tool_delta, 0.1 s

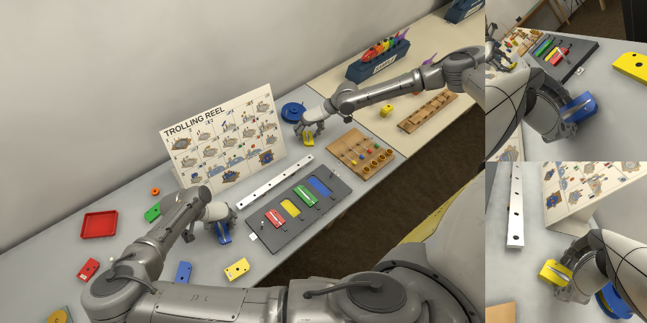R 264 927 794, 0 100 -1, -100 0 -3, 43, tips 14 21 134, 26 80 135, 7 80 135, -11 44 71. L -78 933 395, 0 100 0, -93 0 -36, 35, tips 14 -25 133, 26 -75 135, 7 -76 135, -11 -47 60. Base. Camera 952, 0 81 58, 100 1 0

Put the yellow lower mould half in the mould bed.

R499500506500500500492t501504500i500495500m500495500r500500499 L500500500500500500485t497477493i498511497m499511496r500500500 B500500500
